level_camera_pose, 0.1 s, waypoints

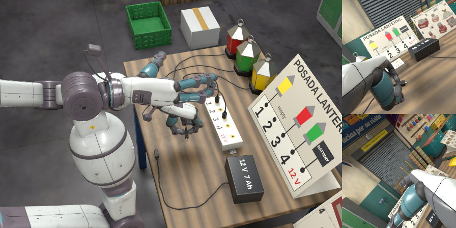R 41 611 656, 58 20 79, 81 -1 -59, 119, tips 21 -14 152, 30 130 154, 6 130 154. L 73 1106 843, 17 98 -9, -98 17 -9, 1, tips 24 -41 132, 27 -70 135, 9 -54 81. Base. Camera 1164, 1 76 64, 100 -1 0
R510653414558520579581499441119t500500500i500500500m500500500 L518776461517598491402517491001t500500500i500500500m500500500 B500500500

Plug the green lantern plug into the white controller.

R510653414557520579581499442119 L536767467531591527406527519000t502491497i502509495m500498497
